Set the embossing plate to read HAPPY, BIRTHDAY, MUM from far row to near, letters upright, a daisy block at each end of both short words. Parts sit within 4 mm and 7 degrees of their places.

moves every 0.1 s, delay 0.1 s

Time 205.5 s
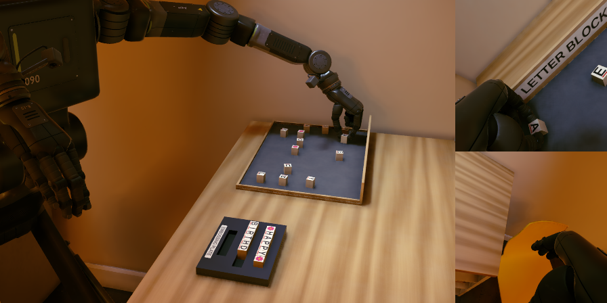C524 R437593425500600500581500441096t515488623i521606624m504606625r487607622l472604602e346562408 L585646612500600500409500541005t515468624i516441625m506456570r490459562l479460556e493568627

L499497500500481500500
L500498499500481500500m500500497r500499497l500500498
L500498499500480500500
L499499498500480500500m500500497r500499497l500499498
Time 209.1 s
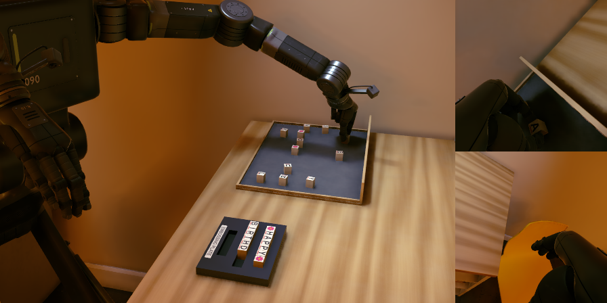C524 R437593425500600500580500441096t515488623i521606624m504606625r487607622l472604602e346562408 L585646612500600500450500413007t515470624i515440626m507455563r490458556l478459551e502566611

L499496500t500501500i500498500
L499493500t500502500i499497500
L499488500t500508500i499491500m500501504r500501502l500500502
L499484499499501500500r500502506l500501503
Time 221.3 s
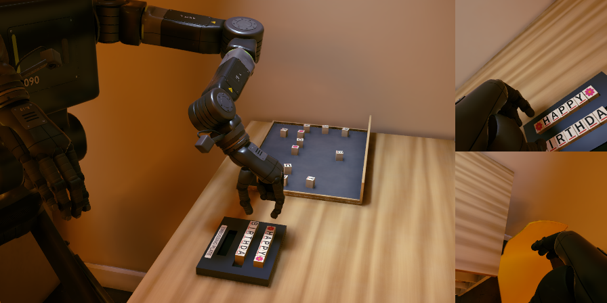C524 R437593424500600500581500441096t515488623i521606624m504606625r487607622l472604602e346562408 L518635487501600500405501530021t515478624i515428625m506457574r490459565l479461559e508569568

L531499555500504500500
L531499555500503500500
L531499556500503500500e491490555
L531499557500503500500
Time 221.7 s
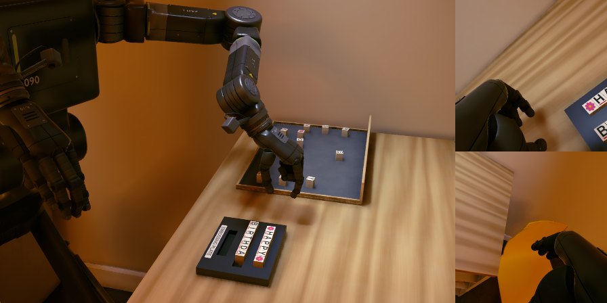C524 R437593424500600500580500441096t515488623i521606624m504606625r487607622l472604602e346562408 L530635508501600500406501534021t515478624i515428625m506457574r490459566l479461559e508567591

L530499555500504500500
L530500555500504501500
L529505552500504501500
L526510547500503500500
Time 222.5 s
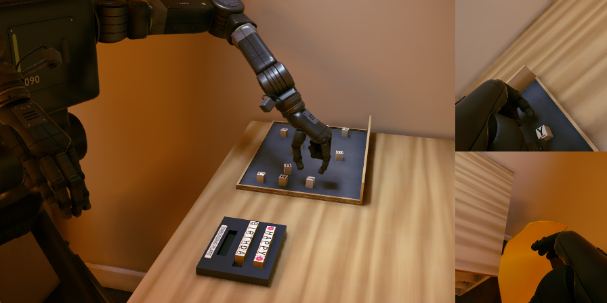C524 R437593425500600500580500441096t515488623i521606624m504606625r487607622l472604602e346562408 L550639543499600500409500542021t515478624i515428625m506457574r490459566l479461559e497563621

hold
hold
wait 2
L499499499
L499499498
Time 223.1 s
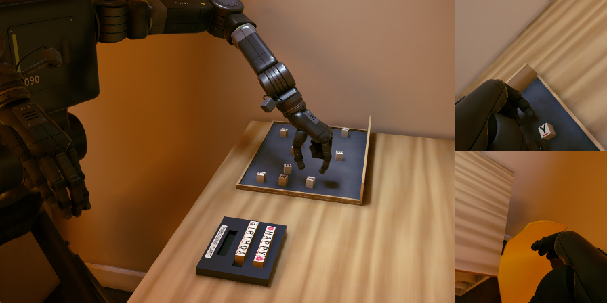C524 R437593424500600500580500441096t515488623i521606624m504606625r487607622l472604602e346562408 L550639544500600500409500543021t515478624i515428625m506457574r490459566l479461559e497563622

hold
hold
hold
L500508501500501500500t500498500i500503500e501500498
L500516501500502500500t500496500i500505500e502502496
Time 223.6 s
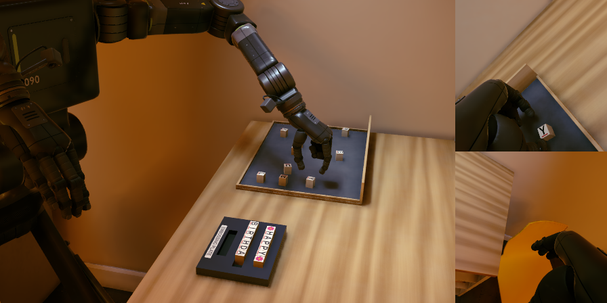C524 R437593424500600500580500441096t515488623i521606624m504606625r487607622l472604602e346562408 L550639543500600500409500543021t515478624i515428625m506457574r490459566l479461559e497563621

L499519501500502500500e502503496
L499516500t500497500i500505500
L499509500t500497500i500505500
Lt500497500i500505500
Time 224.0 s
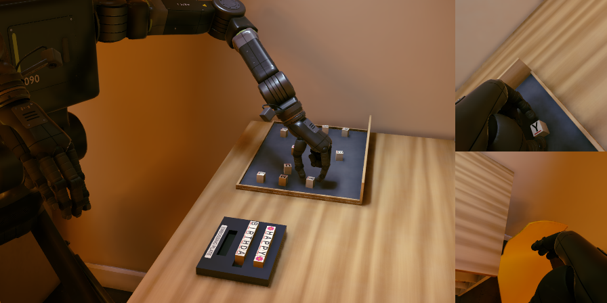C524 R437593424500600500580500441096t515488623i521606624m504606625r487607622l472604602e346562408 L550645543499600500410499545015t515474624i515433625m506457574r490459566l479461559e498564620

L500499500t500497500i500505500
Lt499497500i500505500
Lt499497500i500506500
L499498500t500496500i501506500
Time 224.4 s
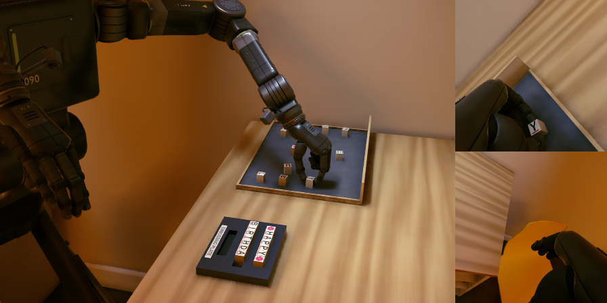C524 R437593424500600500580500441096t515488623i521606624m504606625r487607622l472604602e346562408 L550646543500600500410500544008t515471624i516439626m506457574r490459566l479461559e498565619

L499495500t500498500i500503499
L499491499t501493498i501508497m500500498r500500499l500500499
L496483493t502487496i502512495m500500497r500500497l501500497
L491478485500499500500t502485495i502513495
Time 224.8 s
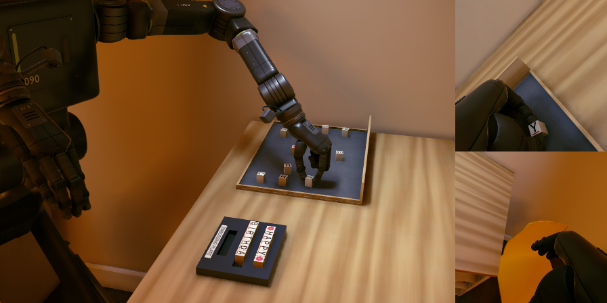C524 R437593424500600500580500441096t515488623i521606624m504606625r487607622l472604602e346562408 L550645543500600500410500544007t515471625i516441626m506457574r490459566l479461559e498564620

L485476474500498500500t501485495i502514495m500500497r500500497
L480478464500497500500t501485496m500500497r500500497l501500498
L476485456500497500500m500500497l500500498e515498471
L473492451500497500500t502486496m500500497r500500497l500500498
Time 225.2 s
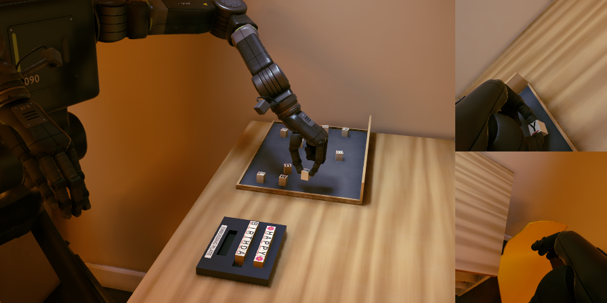C524 R437593425500600500580500441096t515488623i521606624m504606625r487607622l472604602e346562408 L545637535500600500409500542005t515469624i516442625m506456570r490459562l479461556e499563617

L472497449501497500500m500500497l500500498
L472499449500497500500m500500497r500499497l500499498
L471500449500497500500
L471499450500497500500m500500497r500499498l500499498e510506449
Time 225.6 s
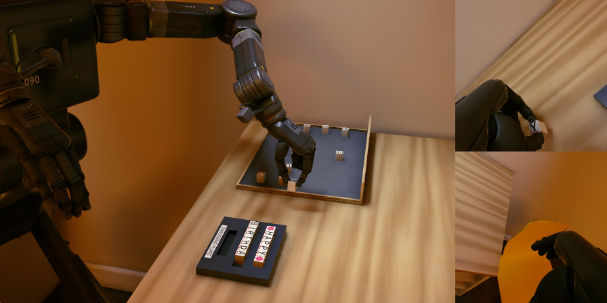C524 R437593424500600500580500441096t515488623i521606624m504606625r487607622l472604602e346562408 L535635515500600500408500539005t515469624i516442625m506456567r490459559l479461553e506565601

L471498449500497500500e507505446
L472498450500497500500m500499497r499499498l500499499e504504445
L472499449500497500500e500506445
L471500449500497500500e496508442
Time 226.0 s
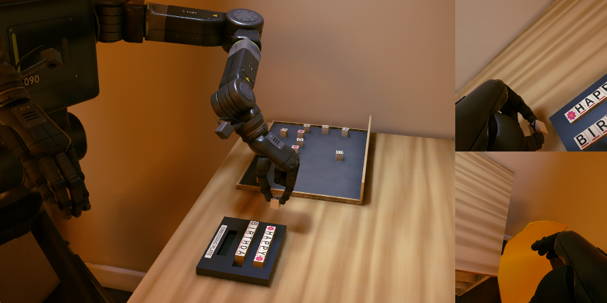C524 R437593424500600500580500441096t515488623i521606624m504606625r487607622l472604602e346562408 L524635495500600500406500535005t515469624i516442625m506456564r490458557l479459551e509567581

L471500449499497498500e492508443
L471502451499497496500e488508443
L472504453497497493500e485509446
L473506458496498490500
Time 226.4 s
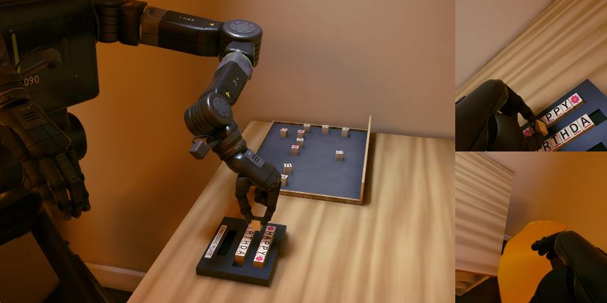C524 R437593424500600500580500441096t515488623i521606624m504606625r487607622l472604602e346562408 L513636476502600500405502531006t515469624i516442625m506455563r490458556l478459551e506570559

L479507467496498488500
L484506476496498489500
L491503488497499493500
hold
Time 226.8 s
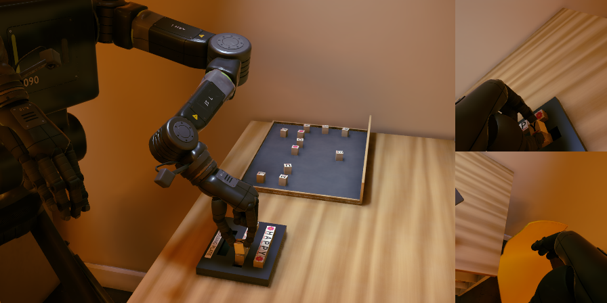C524 R436593424500600500580500441096t515488623i521606624m504606625r487607622l472604602e346562408 L505638461515599496405516527006t515469624i516442625m506455563r490458556l478459551e499574543

L500499501
L500500501500500500500
hold
L499499501
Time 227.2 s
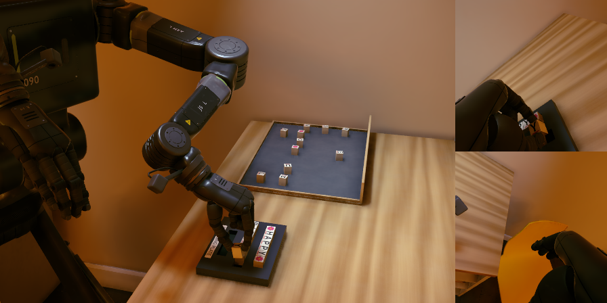C524 R437593424500600500581500441096t515488623i521606624m504606625r487607622l472604602e346562408 L505639460518598494406519527006t515469624i516442625m506455563r490458556l478459551e499575542

L500502502500499500500
L500508502500497499500
L499512502500496499500
L498511502
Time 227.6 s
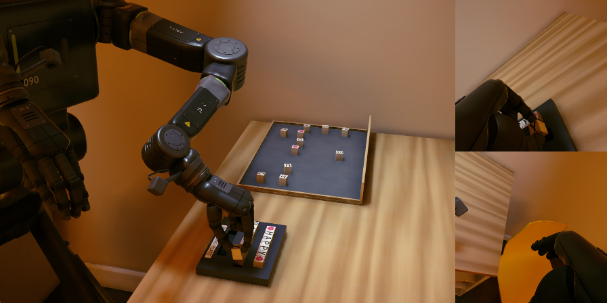C524 R437593424500600500580500441096t515488623i521606624m504606625r487607622l472604602e346562408 L504640460518598495405519526006t515469624i516442625m506455563r490458556l478459551e498576541

L498506502
L497503502
L498501502501500502500e500497499
L500501501501500504500
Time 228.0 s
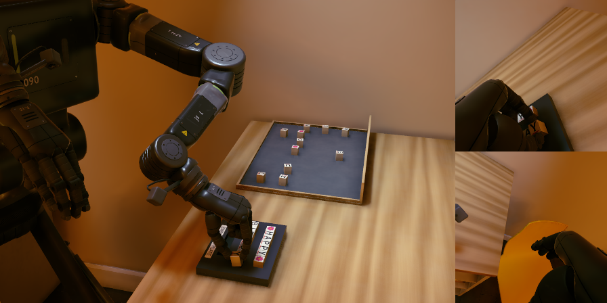C524 R437593424500600500580500441096t515488623i521606624m504606625r487607622l472604602e346562408 L504643460519598495405520523006t515469624i516442625m506455563r490458556l478459551e497578540

L502502500502500508500
L503503500503500511500
L503503500503501512500
L503503500503501510500
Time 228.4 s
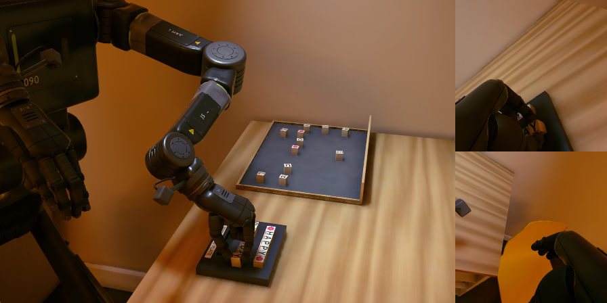C524 R437593424500600500580500441096t515488623i521606624m504606625r487607622l472604602e346562408 L504645460511599498403511524006t515469624i516441626m506455563r490458556l478459551e497578540

L502503501502500506500
hold
L500500501500500501500
hold
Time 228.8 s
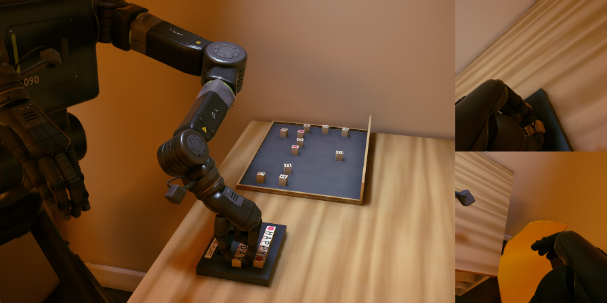C524 R436593424500600500580500441096t515488623i521606624m504606625r487607622l472604602e346562408 L505646460501600501403501524006t515469624i516441626m506455563r490458556l478459551e497578541

hold
L500501502t502489497i502511496r500499500
Lt501496499i501504499
Lt500501500i500499500r500501500
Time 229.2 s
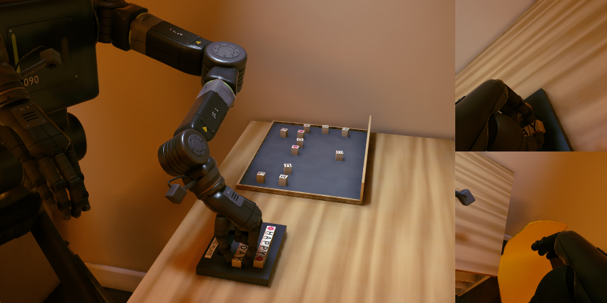C524 R437593424500600500580500441096t515488623i521606624m504606625r487607622l472604602e346562408 L505646460501600501403500525006t515469624i516441625m506455563r490457556l478459551e497578541

L499501502t500501500i500498500r500501500
L498499502t500502500
L498496502t500502500i499497500
L498489502t500505500i499493500m500500502r500500501l500501501
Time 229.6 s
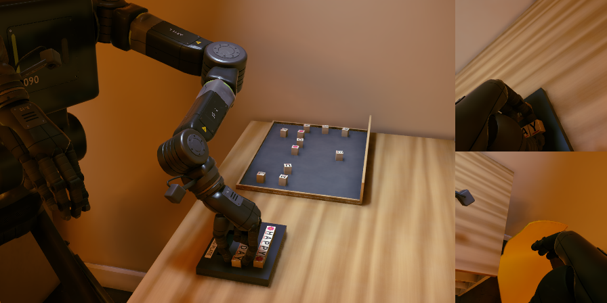C524 R437593424500600500580500441096t515488623i521606624m504606625r487607622l472604602e346562408 L504646460500600501403500525009t515471624i516439626m506455563r490458556l478459551e497578541

L500483503t500508500i499488499r500502503l501502503
L502479510t500506500m500501507r500501506l501501505
L506479519t500503500i500495500m500501504r500501504e511486517
L509481531500501500500m500501508r500500503l500500502e516485529
